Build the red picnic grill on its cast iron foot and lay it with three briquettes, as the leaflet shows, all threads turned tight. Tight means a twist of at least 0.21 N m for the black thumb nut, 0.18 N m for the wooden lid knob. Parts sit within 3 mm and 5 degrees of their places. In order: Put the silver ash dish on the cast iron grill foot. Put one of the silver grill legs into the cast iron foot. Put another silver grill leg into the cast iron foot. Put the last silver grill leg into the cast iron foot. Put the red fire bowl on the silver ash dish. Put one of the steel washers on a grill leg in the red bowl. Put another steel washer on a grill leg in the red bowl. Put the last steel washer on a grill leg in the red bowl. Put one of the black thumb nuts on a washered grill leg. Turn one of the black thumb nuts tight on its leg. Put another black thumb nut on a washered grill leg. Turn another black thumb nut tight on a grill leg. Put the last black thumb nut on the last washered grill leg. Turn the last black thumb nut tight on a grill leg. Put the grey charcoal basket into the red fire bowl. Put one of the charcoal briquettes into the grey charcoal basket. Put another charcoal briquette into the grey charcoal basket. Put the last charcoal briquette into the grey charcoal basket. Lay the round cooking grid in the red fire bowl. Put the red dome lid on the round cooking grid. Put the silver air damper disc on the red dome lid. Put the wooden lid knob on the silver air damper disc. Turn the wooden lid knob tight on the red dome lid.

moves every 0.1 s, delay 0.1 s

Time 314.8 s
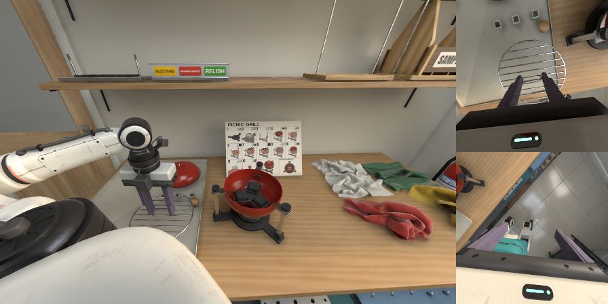C530 R574534241500600500565500424128e584484168 L446595331500600501600500495054e382546296 E550530

L531461510500507500500
L542472514500506500500
L549486516499506500500
L552495517500506500500
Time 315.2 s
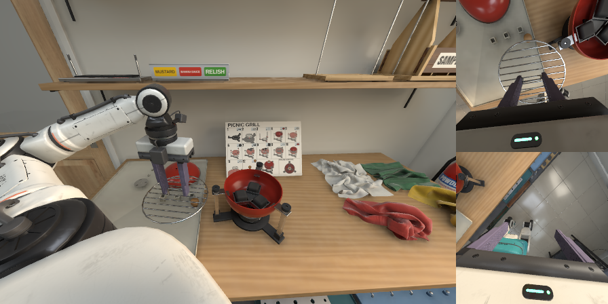C530 R574535241500600500565500424128e584484168 L463582337499600500599500485053e395541320 E550530

L552500517501505499500
L552502518501505499500
L552502518500505499500
L553502518500505499500e549497526
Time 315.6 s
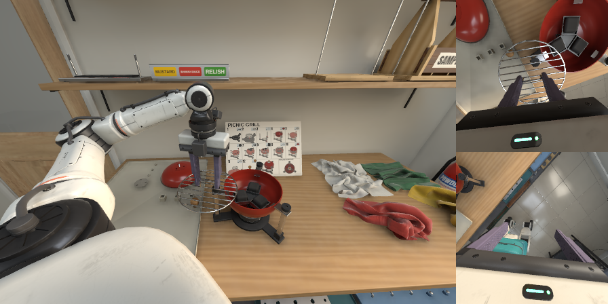C530 R574535241500600500565500424128e584484168 L486583344499600499597500477053e416540337 E550530

L552502518501505499500e549497522
L552502518501505499500e547496517
L549505517501504499500
L545507516501504499500
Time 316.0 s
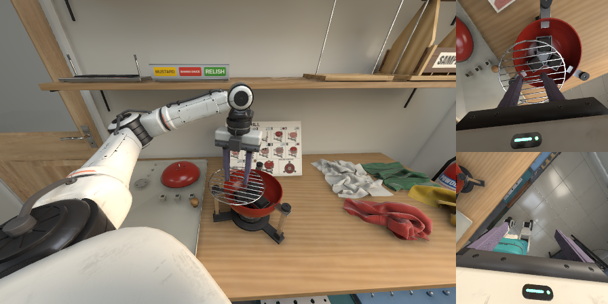C530 R574534241500600500565500424128e584484168 L509584352499600499595500470053e437538346 E550530

L533511512501504499500
L519512508
L507508504501501499500
hold
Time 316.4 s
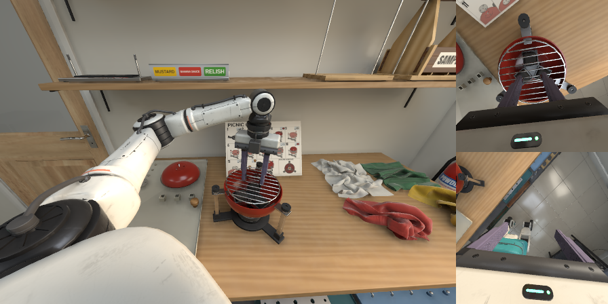C530 R574534241500600500565500424128e584484168 L519589356500600500594500466053e446540347 E550530

hold
hold
L500500501
L500502500
L500504500
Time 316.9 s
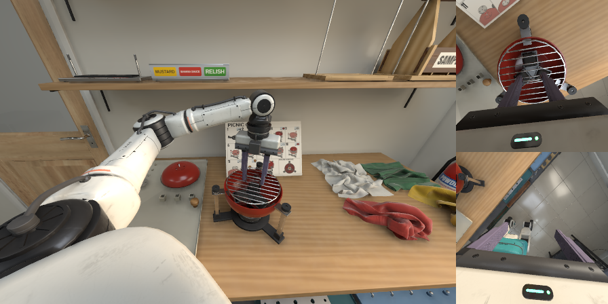C530 R574535241500600500565500424128e584484168 L519589356500600500594500466053e446540347 E550530

L500505500
L500505500500501501500
L500505500
L500505500
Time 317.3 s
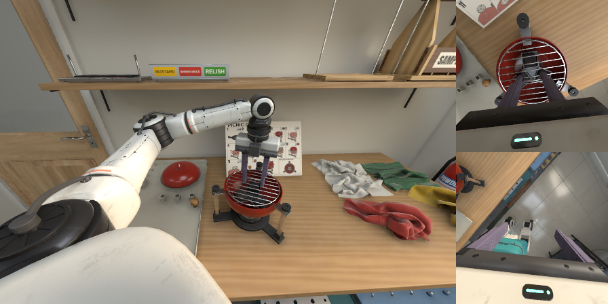C530 R574534241500600500565500424128e584484168 L519592356499600500594501465053e446541347 E550530

L500505500
L500505500
L500505500
L500504500
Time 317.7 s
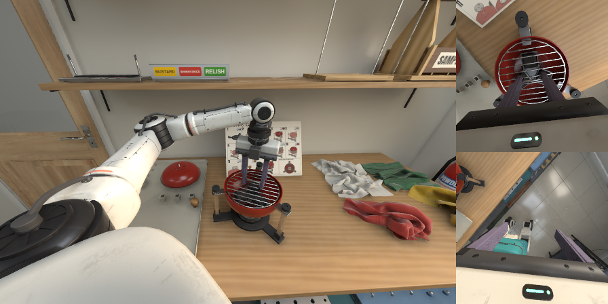C530 R574534241500600500565500424128e584484168 L519594356499600500594501465053e446541347 E550530

L500504500
L500505500
L500504500
hold
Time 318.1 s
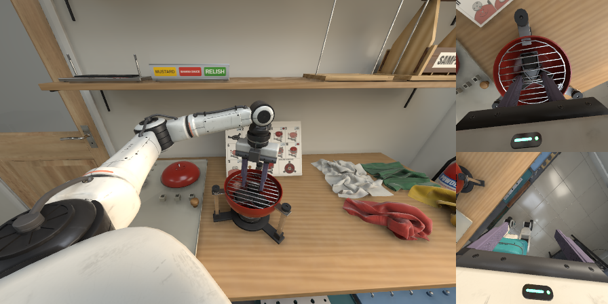C530 R574534241500600500565500424128e584484168 L519597356499600500594501465054e446542347 E550530

hold
L500501499500501500515
hold
L500501500500500500500
hold
